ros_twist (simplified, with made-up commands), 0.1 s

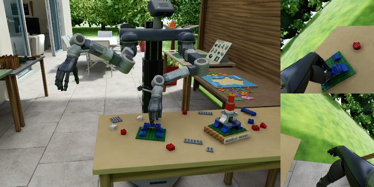R 559 -540 299, 0 0 -100, 91 -41 1, 96, tips 15 -12 123, 21 106 124, 4 106 125, -13 107 122, -28 104 102. L 549 -120 62, 5 -2 -100, -96 29 -6, 0, tips 13 -38 124, 16 -57 125, 6 -43 74, -10 -40 66, -21 -39 59. Base. Camera 1658 -324 632, -94 12 -33, 12 99 0

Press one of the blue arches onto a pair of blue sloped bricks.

right_twist: {linear: {x: 0.000, y: 0.000, z: 0.000}, angular: {x: 0.00, y: 0.00, z: 0.00}}
right_gripper: {position: 0.096}
right_thumb: {thumb_x: 0.000, thumb_y: 0.000, thumb_z: 0.000}
right_index: {index_x: 0.000, index_y: 0.000, index_z: 0.000}
right_middle: {middle_x: 0.000, middle_y: 0.000, middle_z: 0.000}
right_ring: {ring_x: 0.000, ring_y: 0.000, ring_z: 0.000}
right_little: {little_x: 0.000, little_y: 0.000, little_z: 0.000}
left_twist: {linear: {x: 0.008, y: 0.000, z: 0.004}, angular: {x: 0.00, y: 0.00, z: 0.00}}
left_gripper: {position: 0.003}
left_thumb: {thumb_x: 0.011, thumb_y: 0.001, thumb_z: 0.008}
left_index: {index_x: 0.000, index_y: 0.000, index_z: 0.000}
left_middle: {middle_x: 0.000, middle_y: 0.000, middle_z: 0.000}
left_ring: {ring_x: 0.000, ring_y: 0.000, ring_z: 0.000}
left_little: {little_x: 0.000, little_y: 0.000, little_z: 0.000}
cmd_vel: {linear: {x: 0.000, y: 0.000}, angular: {z: 0.00}}
